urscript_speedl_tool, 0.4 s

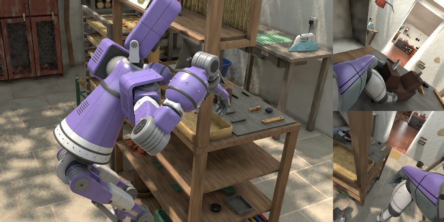R 179 605 1243, -24 97 8, 86 17 49, 80, tips 15 -1 124, 21 95 125, 4 94 125, -12 95 122. L 297 820 1874, 77 41 -49, -54 0 -84, 48, tips 15 -17 124, 24 -79 125, 7 -79 125, -10 -41 60. Base. Camera 864, 2 44 90, 100 -5 0

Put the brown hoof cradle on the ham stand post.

speedl(in_tool([0.000, 0.000, 0.000, 0.00, 0.00, 0.00]), a=5) # right
rq_move(42) # right
set_thumb([0.000, 0.000, 0.000]) # right
set_index([0.000, 0.000, 0.000]) # right
set_middle([0.000, 0.000, 0.000]) # right
set_ring([0.000, 0.000, 0.000]) # right
speedl(in_tool([0.019, 0.000, -0.009, 0.00, 0.00, 0.00]), a=5) # left
rq_move(164) # left
set_thumb([-0.005, 0.062, 0.025]) # left
set_index([0.002, -0.030, 0.007]) # left
set_middle([0.001, -0.030, 0.011]) # left
set_ring([0.000, -0.003, -0.004]) # left
set_base([0.000, 0.000, 0.000])
